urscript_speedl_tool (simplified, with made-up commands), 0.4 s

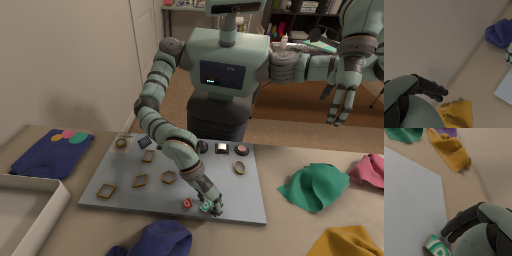R 58 528 277, 0 100 0, 72 0 -69, 32, tips 13 18 104, 18 62 105, 3 63 105. L 319 255 370, 0 100 0, 28 0 96, 81, tips 13 10 103, 18 -89 104, 3 -90 105. Base. Camera 560, 2 66 75, 100 -2 0

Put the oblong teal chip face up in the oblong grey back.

right: speedl(in_tool([-0.002, 0.001, 0.010, 0.00, 0.00, 0.00]), a=5)
right: rq_move(166)
right: set_thumb([-0.001, 0.005, 0.001])
right: set_index([0.000, -0.007, 0.000])
right: set_middle([0.000, -0.008, 0.001])
left: speedl(in_tool([0.000, 0.000, 0.000, 0.00, 0.00, 0.00]), a=5)
left: rq_move(0)
left: set_thumb([0.000, 0.000, 0.000])
left: set_index([0.000, 0.000, 0.000])
left: set_middle([0.000, 0.000, 0.000])
set_base([0.000, 0.000, 0.000])
